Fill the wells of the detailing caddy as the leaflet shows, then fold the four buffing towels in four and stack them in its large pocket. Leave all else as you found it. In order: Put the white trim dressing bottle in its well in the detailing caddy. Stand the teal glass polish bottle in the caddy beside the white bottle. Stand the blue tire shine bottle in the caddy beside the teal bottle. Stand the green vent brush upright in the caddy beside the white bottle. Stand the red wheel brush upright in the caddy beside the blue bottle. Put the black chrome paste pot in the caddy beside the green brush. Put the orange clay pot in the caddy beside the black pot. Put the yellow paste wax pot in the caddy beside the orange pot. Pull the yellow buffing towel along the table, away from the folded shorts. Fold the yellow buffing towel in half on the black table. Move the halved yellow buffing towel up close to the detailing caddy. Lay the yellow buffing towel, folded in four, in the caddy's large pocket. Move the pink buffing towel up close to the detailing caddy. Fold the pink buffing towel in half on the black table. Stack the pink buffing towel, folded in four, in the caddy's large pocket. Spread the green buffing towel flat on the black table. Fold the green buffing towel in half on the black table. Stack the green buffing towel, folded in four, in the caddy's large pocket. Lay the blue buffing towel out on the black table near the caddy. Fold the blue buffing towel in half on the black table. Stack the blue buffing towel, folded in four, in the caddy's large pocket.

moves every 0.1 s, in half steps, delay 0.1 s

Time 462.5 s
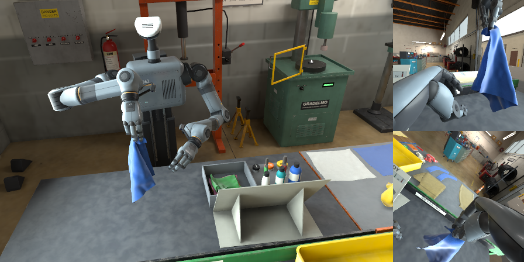C530 R442636483500600500514500401000t516538624i524552625m506550625r486543556e354615531 L468684500433563461484539591032t517477623i526429624m506429624r487460567e528687622

L469498493509474517500
L469496493510476516500e417518505
L472496493510476516500e436510500
L472496493508476516500e442506499
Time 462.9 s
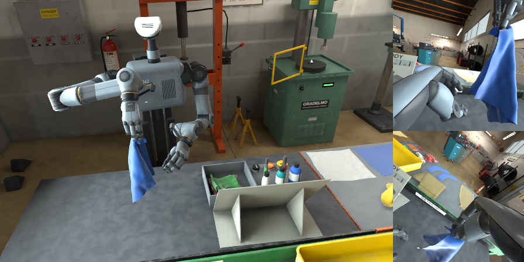C530 R442636483500600500514500401000t516538624i524552625m506550625r486543556e354614531 L461683498433557453463528588032t517477623i526429624m506429624r487460567e507694624

L475498496507480513500e452504500
L483498496505486509500e470500499
L491498498503492505500e486500499
hold
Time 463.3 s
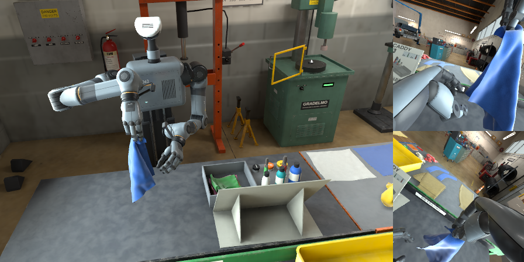C530 R442636483500600500514500401000t516538624i524552625m506550625r486543556e354615531 L456683497435554447449520584032t517477623i526429624m506429624r487460567e497695624

hold
hold
hold
hold
L494500498
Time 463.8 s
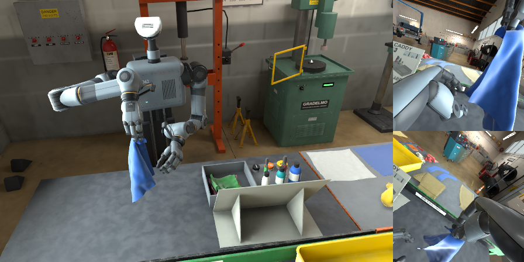C530 R442636483500600500514500401000t516538624i524552625m506550625r486543556e354615531 L456683497435554447448519583032t517477623i526429624m506429624r487460567e496695624

L491500495e509498492
L485500493e514498486
L482500491e508498483
L479500488e502498481
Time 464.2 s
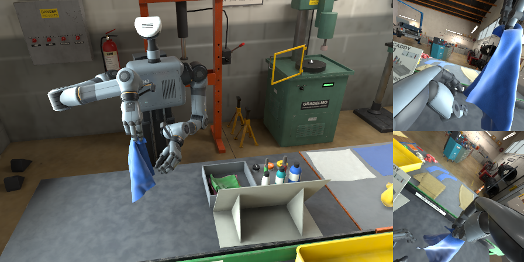C530 R442636483500600500514500401000t516538624i524552625m506550625r486543556e354615531 L454683496435554447449520584032t517477623i526429624m506429624r487460567e498695622

L476498488e501498480
L476500488e499498482
L477500487e501496480
L477500487e502496481
